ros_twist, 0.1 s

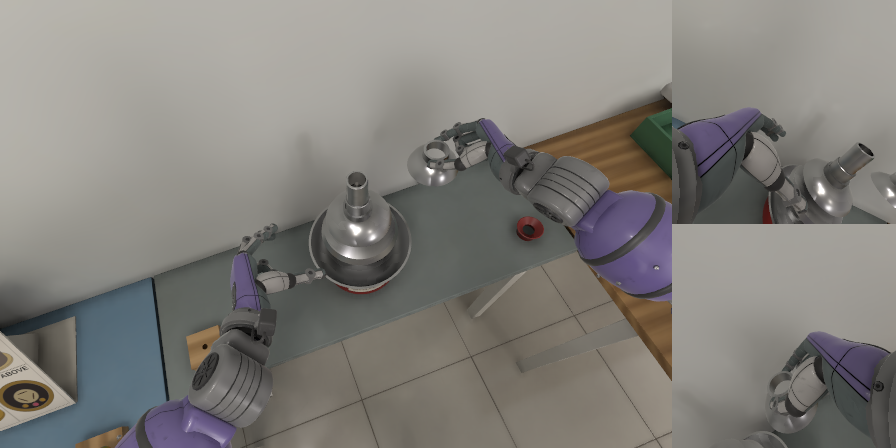R 763 -61 292, 37 73 -57, 89 -46 0, 23, tips 15 20 124, 15 72 125, 6 45 63, -10 42 56. L 623 209 288, 52 -67 -53, -78 -63 3, 93, tips 15 7 124, 24 -101 125, 7 -101 125, -10 -40 66. Base. Camera 377 139 825, 47 -1 -88, -16 -98 -8

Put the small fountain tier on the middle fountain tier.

right_twist: {linear: {x: -0.064, y: 0.094, z: 0.208}, angular: {x: 0.00, y: 0.00, z: 0.11}}
right_gripper: {position: 0.008}
right_thumb: {thumb_x: 0.000, thumb_y: 0.000, thumb_z: 0.000}
right_index: {index_x: 0.000, index_y: 0.000, index_z: 0.000}
right_middle: {middle_x: 0.000, middle_y: 0.000, middle_z: 0.000}
right_ring: {ring_x: 0.000, ring_y: 0.000, ring_z: 0.000}
left_twist: {linear: {x: 0.000, y: 0.000, z: 0.000}, angular: {x: 0.00, y: 0.00, z: 0.00}}
left_gripper: {position: 0.094}
left_thumb: {thumb_x: 0.000, thumb_y: 0.000, thumb_z: 0.000}
left_index: {index_x: 0.000, index_y: 0.000, index_z: 0.000}
left_middle: {middle_x: 0.000, middle_y: 0.000, middle_z: 0.000}
left_ring: {ring_x: 0.000, ring_y: 0.000, ring_z: 0.000}
cmd_vel: {linear: {x: 0.000, y: 0.000}, angular: {z: 0.00}}
